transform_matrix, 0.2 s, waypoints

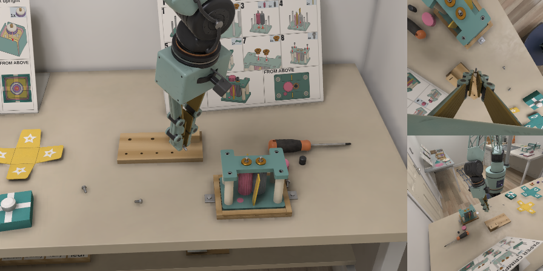R 602 -500 112, 16 14 -98, -65 76 0, 9. Base. Camera -322 -510 869, 77 -3 -63, -5 -100 0
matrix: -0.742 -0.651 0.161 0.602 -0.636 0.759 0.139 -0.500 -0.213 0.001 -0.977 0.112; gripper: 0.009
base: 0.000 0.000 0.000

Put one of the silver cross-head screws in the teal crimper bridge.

matrix: -0.667 -0.558 0.493 0.578 -0.449 0.830 0.331 -0.579 -0.594 -0.001 -0.804 0.162; gripper: 0.000
base: -0.001 0.000 0.000
